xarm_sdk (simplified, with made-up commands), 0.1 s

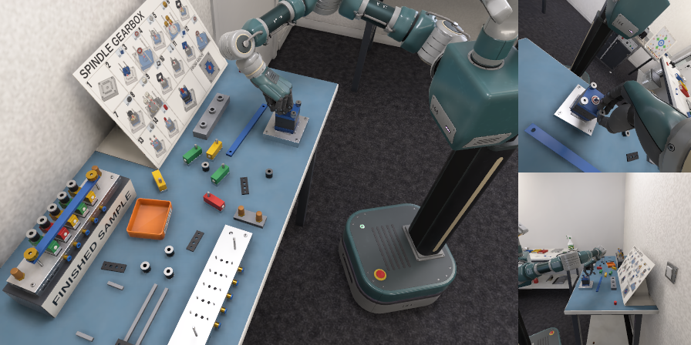R 517 -136 106, -1 1 -100, -89 46 1, 6, tips 14 36 124, 24 58 126, 6 57 125, -10 40 63, -21 40 57. Base. Camera 713 699 915, -11 -60 -79, -99 17 0
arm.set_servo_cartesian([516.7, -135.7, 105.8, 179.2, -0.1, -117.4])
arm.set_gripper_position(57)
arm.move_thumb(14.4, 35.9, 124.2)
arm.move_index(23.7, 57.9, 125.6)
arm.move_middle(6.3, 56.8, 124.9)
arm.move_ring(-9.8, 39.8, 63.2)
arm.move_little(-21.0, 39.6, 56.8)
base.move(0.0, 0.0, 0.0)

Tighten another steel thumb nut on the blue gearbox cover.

arm.set_servo_cartesian([516.1, -135.4, 106.2, 179.1, 0.0, -131.9])
arm.set_gripper_position(0)
arm.move_thumb(16.0, 49.4, 120.2)
arm.move_index(22.1, 50.9, 123.3)
arm.move_middle(6.0, 51.6, 122.6)
arm.move_ring(-9.8, 39.9, 60.9)
arm.move_little(-20.2, 39.5, 55.6)
